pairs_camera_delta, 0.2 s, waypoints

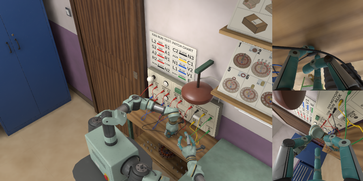R 312 291 1700, -9 -73 68, 6 68 73, 40, tips 0 -28 146, 24 14 147, -24 14 147. L 262 336 1998, 2 75 66, 79 39 -47, 29, tips 0 -28 102, 17 -10 147, -16 -10 146. Base. Camera 1551, -7 -77 -63

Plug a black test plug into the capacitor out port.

R: position x=+0 y=+0 z=+0 grip=+1 index index_x=+0 index_y=+0 index_z=+0 middle middle_x=+0 middle_y=+0 middle_z=+0 | L: position x=+2 y=+5 z=+2 rotation rx=+0.0 ry=+0.1 rz=-0.2 grip=+1 thumb thumb_x=+0 thumb_y=+0 thumb_z=+0 index index_x=+0 index_y=+0 index_z=+0 middle middle_x=+0 middle_y=+1 middle_z=-1 | base forward=+0 left=+0 turn_left=+0.0
